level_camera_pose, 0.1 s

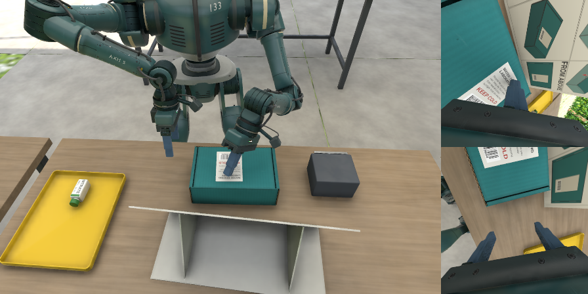R -156 598 586, -1 98 -21, -4 -21 -98, 82. L 7 627 503, -38 82 -43, -54 -57 -61, 0. Base. Camera 731, -2 72 69, 100 3 0
R461649397499598479496479402082 L502657376462582457446443439000 B500500500

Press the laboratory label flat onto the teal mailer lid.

L502660375462583458445444439000
